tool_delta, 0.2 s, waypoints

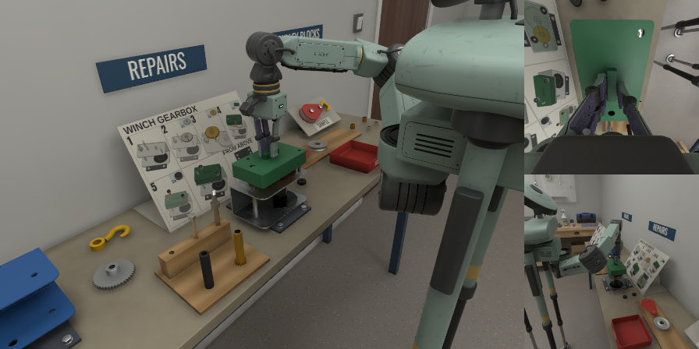R 0 348 791, 0 100 0, 75 0 -66, 16. Base. Camera 536, -3 47 88, 100 5 0

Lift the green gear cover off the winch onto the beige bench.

R508501464500500507493 B500500500
